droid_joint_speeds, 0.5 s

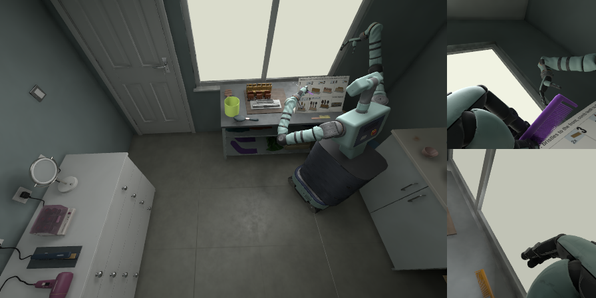R joints 104 67 -17 56 131 -142 69, 605 -372 1163, -11 31 -94, 99 11 -8, 81, tips 12 -11 103, 18 89 104, 3 89 106. L joints 46 49 -13 118 131 -34 -37, 506 62 1010, 22 -89 -40, -15 38 -91, 0, tips 12 -31 104, 18 -41 105, 3 -42 105. Torso joints 124. Base. Camera -296 1186 1996, 52 -23 -82, -46 -89 -4

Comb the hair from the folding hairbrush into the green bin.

[-0.18, 0.05, 0.04, 0.13, -0.03, 0.10, 0.02, 0.24, 0.000, 0.031, 0.002, 0.000, -0.028, 0.003, 0.000, -0.025, 0.000, 0.00, 0.00, -0.01, 0.00, -0.01, 0.01, 0.00, 1.00, 0.000, 0.000, 0.000, 0.000, 0.000, 0.000, 0.000, 0.000, 0.000, 0.000, 0.000, 0.001, 0.001]
